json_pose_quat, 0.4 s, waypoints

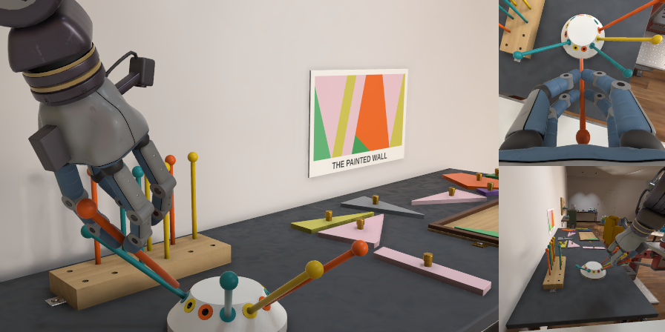R 491 -503 175, -44 -15 -89, -28 96 -3, 0, tips 18 -7 146, 18 6 146, -18 10 147, -18 -10 147. Base. Camera 758 -49 326, -67 -72 -18, -74 68 0
{"arm": {"position": [0.491, -0.503, 0.175], "rotation": [0.233, 0.135, -0.962, 0.048], "gripper": 0.000, "thumb": [0.018, -0.007, 0.146], "index": [0.018, 0.006, 0.146], "middle": [-0.018, 0.010, 0.147], "ring": [-0.018, -0.010, 0.147]}, "base": [0.000, 0.000, 0.000]}

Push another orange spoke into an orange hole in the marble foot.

{"arm": {"position": [0.479, -0.494, 0.151], "rotation": [0.252, 0.169, -0.952, 0.050], "thumb": [0.018, -0.006, 0.145], "index": [0.018, 0.004, 0.144], "middle": [-0.018, 0.004, 0.145], "ring": [-0.018, -0.004, 0.144]}}
